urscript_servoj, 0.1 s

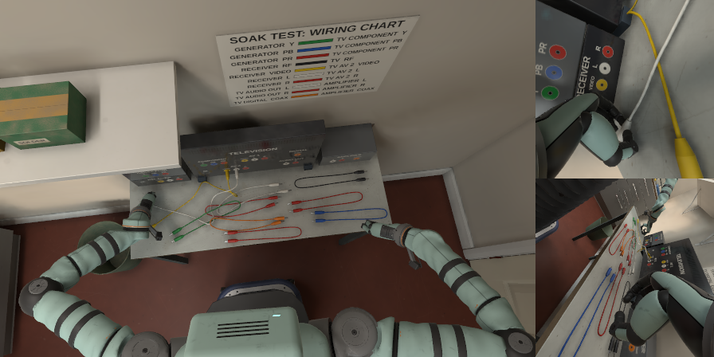R joints 88 126 -112 129 147 -27 -99, 349 -401 125, 39 -12 -91, 29 96 0, 8, tips 14 25 91, 15 54 92, 5 37 62. L joints 66 75 -88 107 34 -52 71, 531 336 -2, 16 38 -91, -92 39 0, 1, tips 14 -29 89, 15 -49 90, 5 -36 60. Torso joints 201. Base. Camera 224 -50 1218, 28 -4 -96, -12 -99 0
servoj([1.5287, 2.1961, -1.9607, 2.2468, 2.5579, -0.4697, -1.7238]) # right
rq_move(229) # right
set_thumb([0.014, 0.025, 0.091]) # right
set_index([0.015, 0.054, 0.092]) # right
set_middle([0.005, 0.037, 0.062]) # right
servoj([1.1497, 1.3045, -1.5366, 1.8716, 0.5873, -0.9112, 1.2399]) # left
rq_move(251) # left
set_thumb([0.014, -0.029, 0.089]) # left
set_index([0.015, -0.049, 0.090]) # left
set_middle([0.005, -0.036, 0.060]) # left
set_torso([0.201])
set_base([0.000, 0.000, 0.0000])

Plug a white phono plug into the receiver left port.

servoj([1.5285, 2.1974, -1.9598, 2.2476, 2.5576, -0.4704, -1.7232]) # right
set_thumb([0.015, 0.025, 0.091]) # right
servoj([1.1616, 1.3212, -1.5360, 1.8906, 0.6084, -0.9182, 1.2288]) # left
rq_move(255) # left
set_thumb([0.015, -0.035, 0.087]) # left
set_index([0.016, -0.044, 0.088]) # left
set_middle([0.005, -0.036, 0.057]) # left
